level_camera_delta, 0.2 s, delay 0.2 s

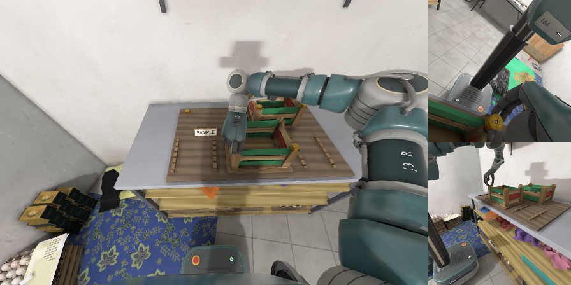R 77 427 323, 0 100 0, -18 0 -98, 18, tips 14 28 125, 24 62 126, 6 60 125, -10 43 56, -22 42 51. Base. Camera 1391, -2 77 63, 100 2 0

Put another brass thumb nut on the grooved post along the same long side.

R499501502500595501485t501514496i498491497m500493497r500500500l501500500 B500500500
